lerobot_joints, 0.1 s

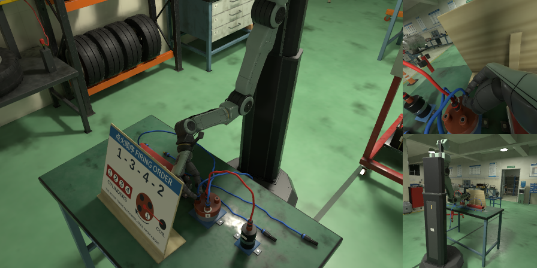R joints 19 15 88 41 -63 16, 716 -21 913, 25 72 -64, 93 -36 -4, 1, tips 22 43 148, 26 72 151, 8 54 75, -13 52 67. Torso joints 673. Base. Camera 1470 389 1920, -68 -35 -64, -45 90 -1
{"j1.pos": 18.6, "j2.pos": 15.5, "j3.pos": 88.3, "j4.pos": 41.2, "j5.pos": -62.8, "j6.pos": 15.8, "grip.pos": 1, "thumb_x.pos": 22.1, "thumb_y.pos": 42.8, "thumb_z.pos": 147.8, "index_x.pos": 25.9, "index_y.pos": 71.9, "index_z.pos": 150.7, "middle_x.pos": 8.4, "middle_y.pos": 53.8, "middle_z.pos": 75.4, "ring_x.pos": -13.4, "ring_y.pos": 51.9, "ring_z.pos": 67.2, "t1.pos": 673.3, "forward.pos": 0.0, "left.pos": 0.0, "turn_left.pos": 0.0}

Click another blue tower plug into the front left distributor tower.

{"j1.pos": 18.5, "j2.pos": 15.5, "j3.pos": 88.1, "j4.pos": 41.1, "j5.pos": -62.6, "j6.pos": 15.8, "grip.pos": 0, "thumb_x.pos": 23.1, "thumb_y.pos": 42.8, "thumb_z.pos": 147.8, "index_x.pos": 26.9, "index_y.pos": 71.9, "index_z.pos": 150.7, "middle_x.pos": 8.4, "middle_y.pos": 53.8, "middle_z.pos": 75.3, "ring_x.pos": -13.5, "ring_y.pos": 52.3, "ring_z.pos": 67.6, "t1.pos": 673.1, "forward.pos": 0.1, "left.pos": 0.0, "turn_left.pos": 0.0}
